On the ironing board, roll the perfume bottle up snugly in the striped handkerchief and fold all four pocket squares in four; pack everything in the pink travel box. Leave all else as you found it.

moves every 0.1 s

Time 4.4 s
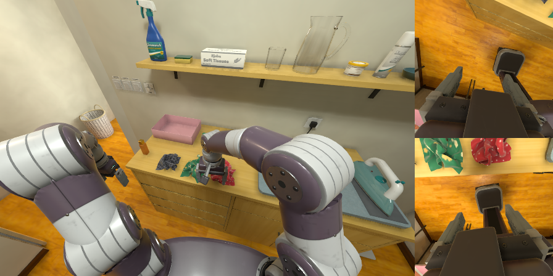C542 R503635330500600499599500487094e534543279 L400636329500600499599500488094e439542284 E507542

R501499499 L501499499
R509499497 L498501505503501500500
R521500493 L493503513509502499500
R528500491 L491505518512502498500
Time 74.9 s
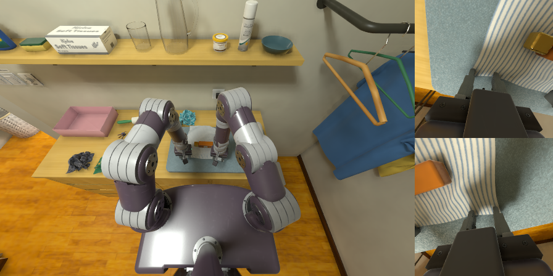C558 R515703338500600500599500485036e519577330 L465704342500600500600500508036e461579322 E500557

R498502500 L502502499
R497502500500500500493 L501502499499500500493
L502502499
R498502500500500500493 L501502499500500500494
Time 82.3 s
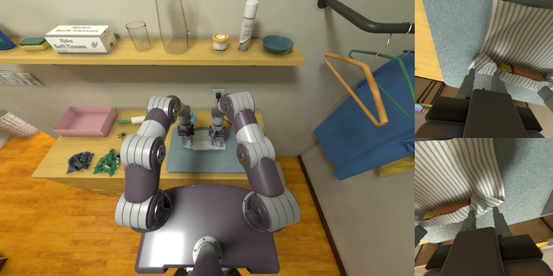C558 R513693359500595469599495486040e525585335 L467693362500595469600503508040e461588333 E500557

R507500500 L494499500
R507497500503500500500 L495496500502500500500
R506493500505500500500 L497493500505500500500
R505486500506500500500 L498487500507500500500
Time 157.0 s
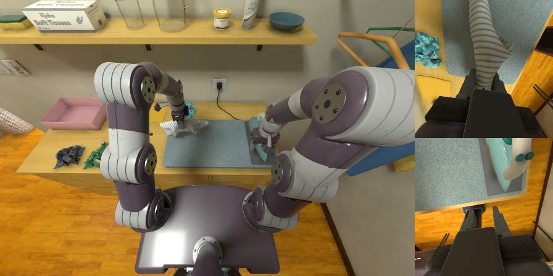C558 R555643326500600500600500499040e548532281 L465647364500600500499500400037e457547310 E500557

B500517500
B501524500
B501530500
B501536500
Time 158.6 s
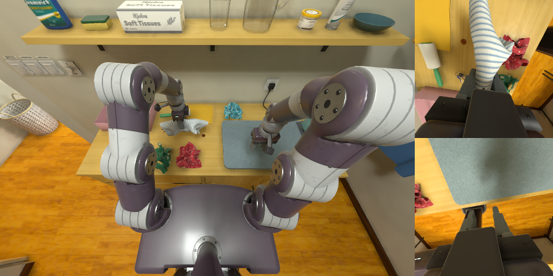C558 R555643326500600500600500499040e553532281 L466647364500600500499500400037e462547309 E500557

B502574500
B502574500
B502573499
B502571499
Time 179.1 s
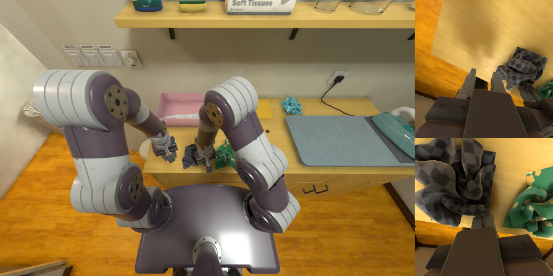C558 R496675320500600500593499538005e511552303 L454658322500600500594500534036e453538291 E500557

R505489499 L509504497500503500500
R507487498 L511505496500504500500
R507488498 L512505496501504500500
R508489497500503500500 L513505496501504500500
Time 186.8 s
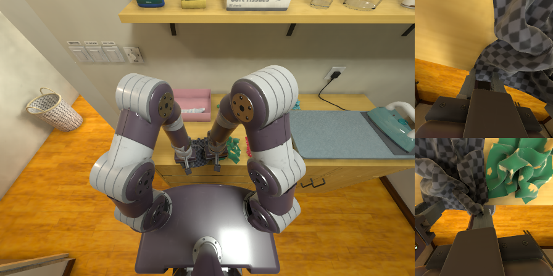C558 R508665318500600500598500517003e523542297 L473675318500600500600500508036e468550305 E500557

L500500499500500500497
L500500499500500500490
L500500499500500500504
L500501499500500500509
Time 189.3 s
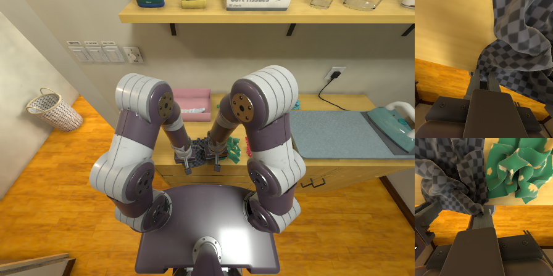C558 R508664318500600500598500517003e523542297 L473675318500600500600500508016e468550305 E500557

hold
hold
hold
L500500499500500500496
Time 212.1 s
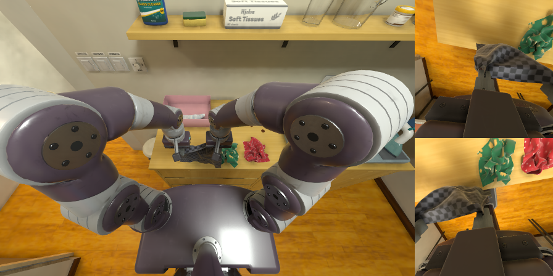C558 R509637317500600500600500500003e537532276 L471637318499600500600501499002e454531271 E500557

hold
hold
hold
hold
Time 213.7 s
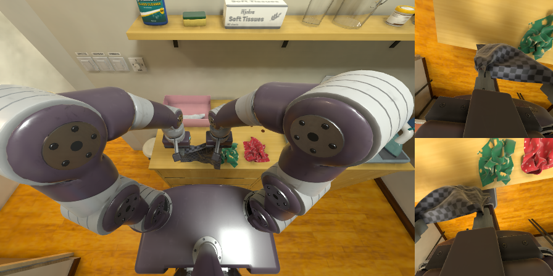C558 R509637317500600500600500500003e537532276 L471637318499600500600501499002e454531271 E500557

hold
hold
hold
hold
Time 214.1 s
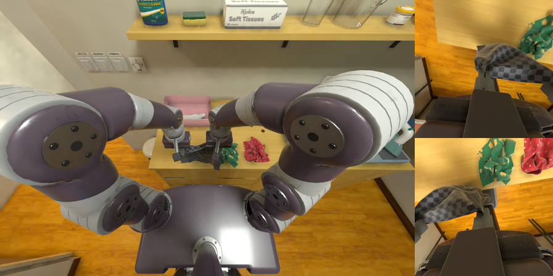C558 R509637317500600500600500500003e537532276 L471637318499600500600501499002e454531271 E500557

hold
hold
hold
hold
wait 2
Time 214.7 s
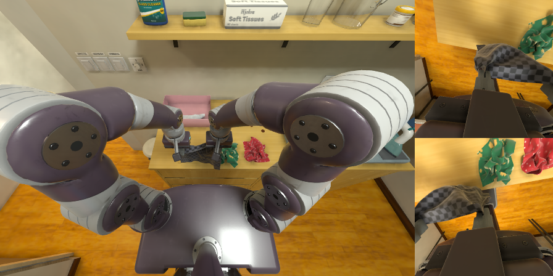C558 R509637317500600500600500500003e537532276 L471637318499600500600501499002e454531271 E500557

R501495499501500500500 L500495499501500500500
R501490498502500500500 L500490498502500499500
R501488498503500500500 L500488498503500499500
R501489498503500500500 L500489498
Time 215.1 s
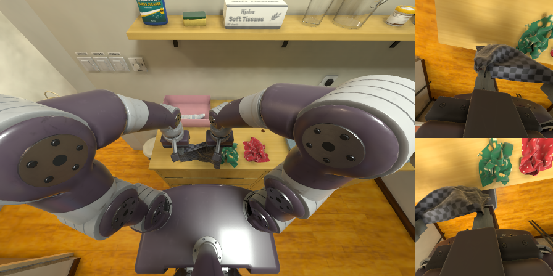C558 R509634317500600503600500500003e539531273 L470634317500600503600500500002e453531267 E500557

R501489498502500501500 L501489498502500500500
R501490499502500500500 L501490499502499500500
R500493500 L500493500
hold
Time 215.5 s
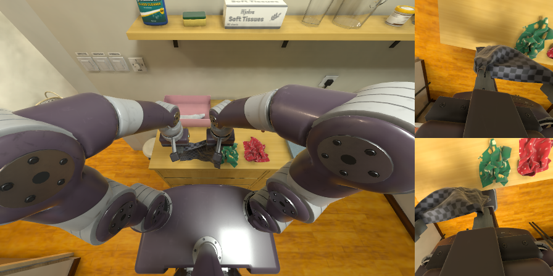C558 R509630317500600506600500500003e541530269 L470630317501600505600499500002e451531263 E500557

R500500500
hold
hold
hold
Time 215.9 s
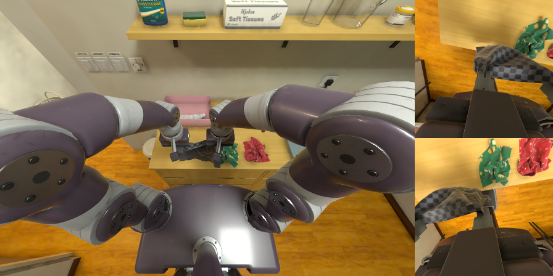C558 R510630317500600505600500500003e541530269 L470630317500600505600499500002e452531263 E500557

hold
R500498499 L500498499
R500493500e501493499 L500493499e500493499
R500485500e501485499 L500485500e500485500
R501480500e501480499 L501481500e500481500
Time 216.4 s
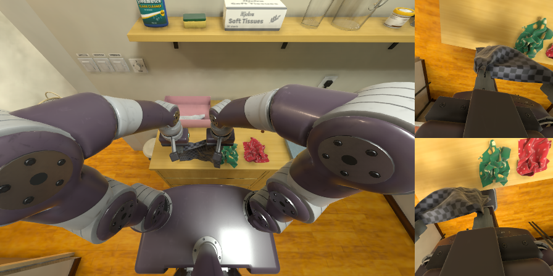C558 R510630317500600505600500500003e541530269 L470630317501600505600499500002e451530262 E500557

R501481499e500480500 L501481499e500480500
R500487499e499485501 L500486499e500484501
R500494500
hold
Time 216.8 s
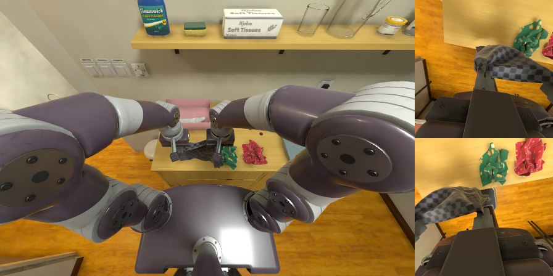C558 R510631317500600505600500500003e541530269 L470630317501600505600499500002e452530263 E500557

hold
hold
hold
hold
hold
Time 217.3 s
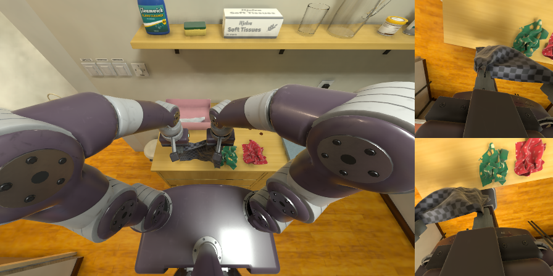C558 R510630317500600505600500500003e541530269 L470630317500600505600499500002e452530263 E500557

B500497500
B500492500
B500485500
B500479500
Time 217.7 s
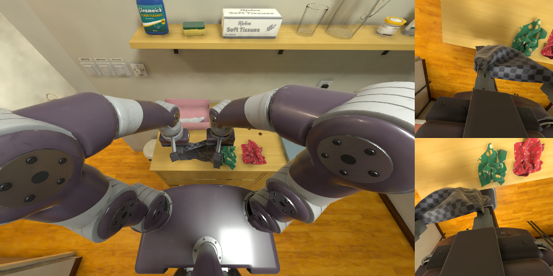C558 R510630317501600505600499500003e542530269 L471630317501600505600499500002e453530263 E500557

B500473500
B500468500
B500462500
B501457500
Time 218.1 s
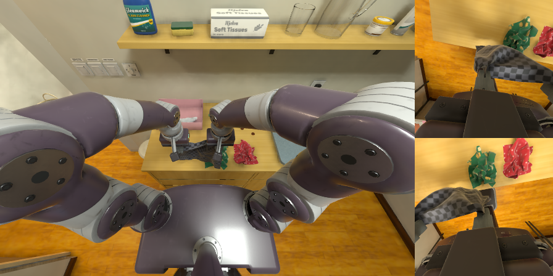C558 R510630317500600505600500500003e542530269 L471630317501600505600499500002e452530263 E500557

B501452500
R502500500500500501500 B500448500
B500443500
B500440499
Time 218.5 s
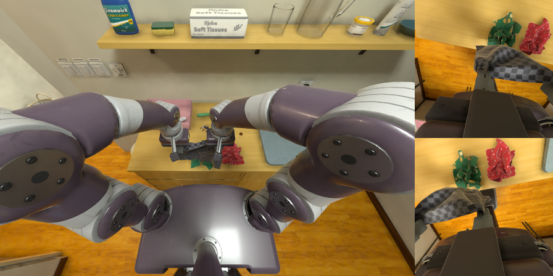C558 R510630317500600505600500500003e541530269 L471630317501600505600499500002e452530263 E500557

B500435499
B500433500
B501430500
B501429500
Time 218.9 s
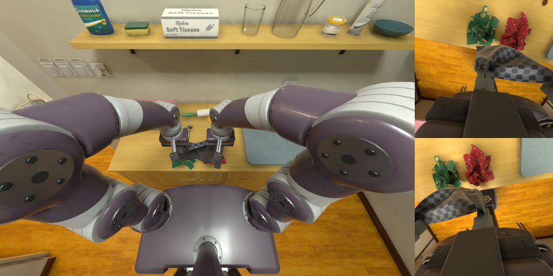C558 R510630317500600505600500500003e541530269 L470630317501600505600499500002e452530263 E500557

B500427500
B500426500
B501425500
B501425500
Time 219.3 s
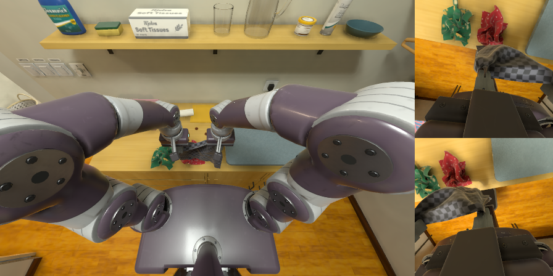C558 R510630317500600505600500500003e541530269 L471630317501600505600499500002e452530263 E500557

B500426499
B500427499
B500428500
B500430500
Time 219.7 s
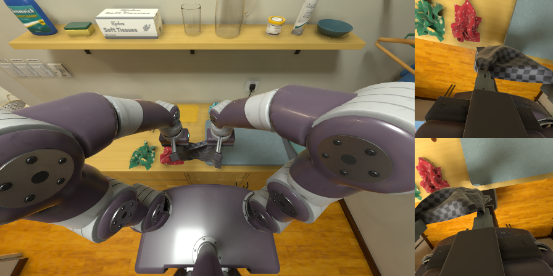C558 R509630317499600505600501500003e541530269 L470630317500600505600500500002e451530263 E500557

B501433500
L499500500 B501435500
B500439500
B500443500
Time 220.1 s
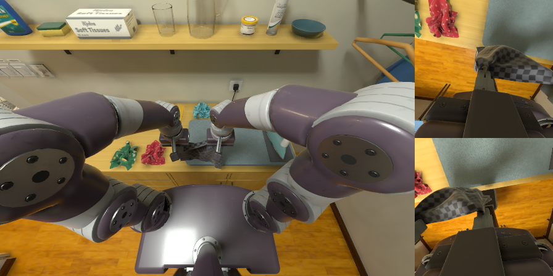C558 R509630317499600505600501500003e540530269 L470630317500600505600500500002e451530263 E500557

B500447500
B500452500
B500456500
B501462499
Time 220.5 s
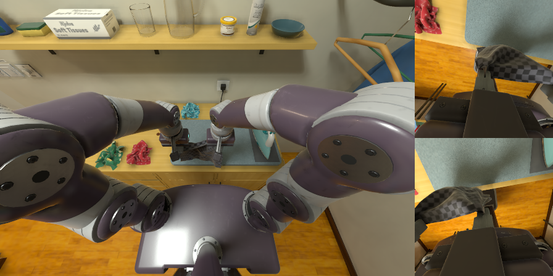C558 R509630317499600505600501500003e540530269 L470630317500600505600500500002e451530263 E500557

B501467499
B500473500
B500478500
B500484500
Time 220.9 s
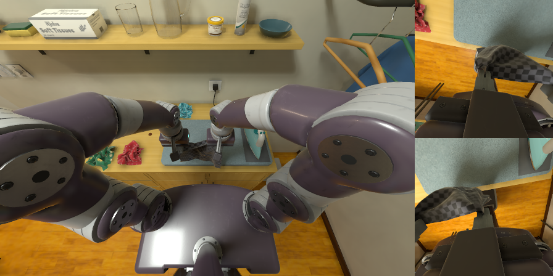C558 R509630317499600505600501500003e540530269 L470630317500600505600500500002e451530263 E500557

B500491500
hold
hold
hold
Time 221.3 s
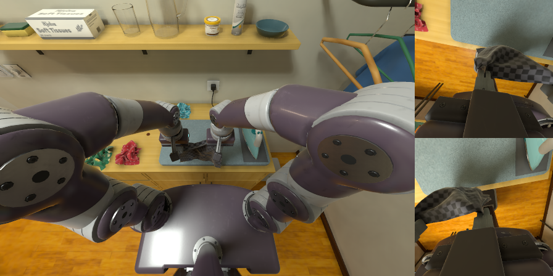C558 R509630317499600505600501500003e541530269 L470630317500600505600500500002e451530263 E500557

hold
hold
hold
hold
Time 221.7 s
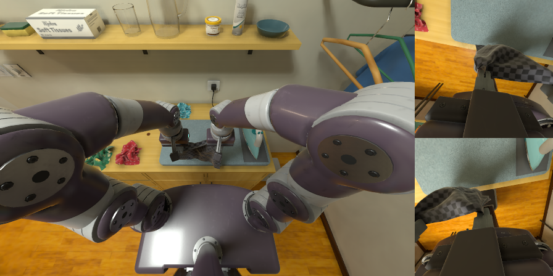C558 R510630317500600505600500500003e541530269 L470630317500600505600500500002e451530263 E500557

hold
hold
hold
hold
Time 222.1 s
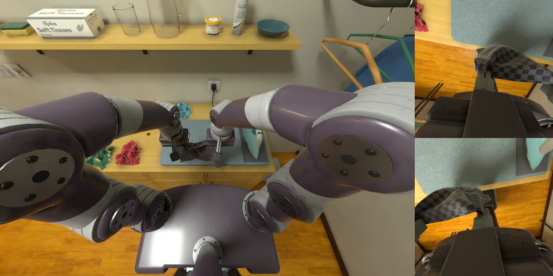C558 R510630317500600505600500500003e541530269 L471630317501600505600499500002e452530263 E500557

hold
hold
hold
hold
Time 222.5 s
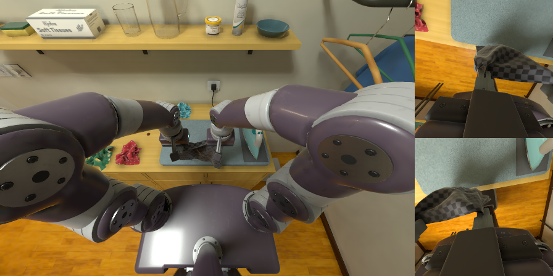C558 R510630317500600505600500500003e541530269 L471630317500600505600499500002e452530263 E500557

hold
hold
hold
hold
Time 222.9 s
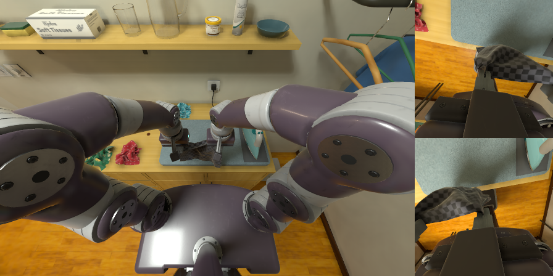C558 R510630317500600505600500500003e541530269 L471630317500600505600499500002e452530263 E500557

hold
hold
hold
hold
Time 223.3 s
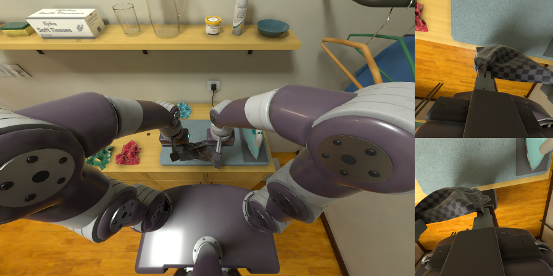C558 R510630317500600505600500500003e541530269 L471630317500600505600499500002e452530263 E500557

hold
hold
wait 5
R501506504 L500506504
R501512509499500500500 L499512508499500500500
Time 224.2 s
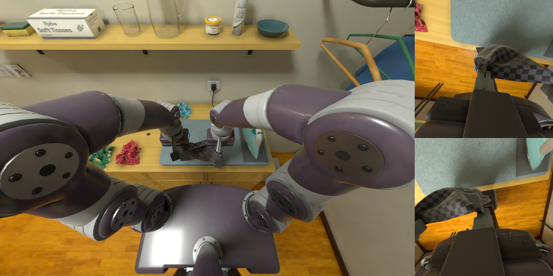C558 R510632318500600505600500500003e540530271 L470632318500600505600500500002e452530265 E500557

R501515513 L499515513
R501516515499500500500 L499515515499500501500
R501517517499500500500 L499516517
R500517519499500500500 L500518519499500500500
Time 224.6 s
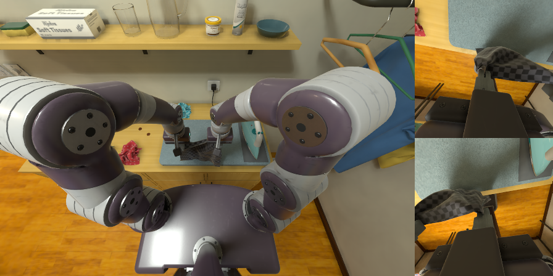C558 R510639325500600503600500500003e536532279 L470639325500600502600500500002e455532275 E500557

R500518521499500500500 L500519521
R500519524499500500500 L500519524499500500500
R500520525499500500500 L500519526
R500521526499500500500 L500521526500500500500
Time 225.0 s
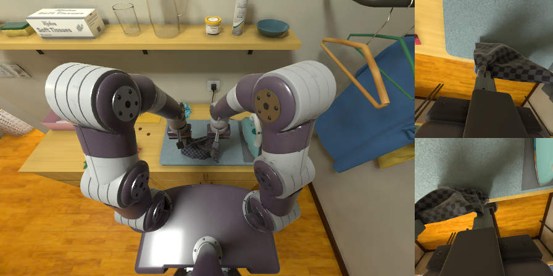C558 R510648335500600500600500500003e531538292 L470648335500600500600500500002e459536290 E500557

R500522527 L500522526500500500500
R501523527 L500523527
R501524528 L499524529
R500525528 L500525529
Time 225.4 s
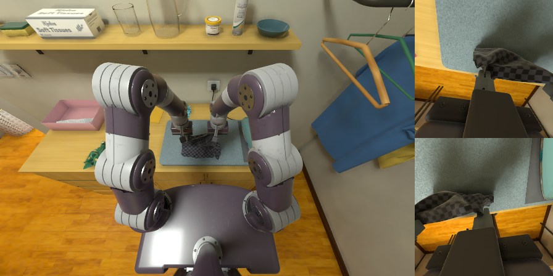C558 R510659347500600499600500500003e528546306 L470659347500600499600500500002e461544305 E500557

R500525529 L500524529
R500524528 L500523528
R500523527 L500523527
R500521526 L500522526
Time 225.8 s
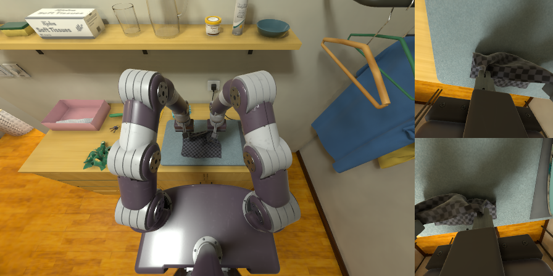C558 R510669359500600499600500500003e526556317 L470669359500600499600500500002e462555317 E500557

R500521526 L500521526
R500520525 L500520525
R500518524 L500518524
R500516523 L500516523
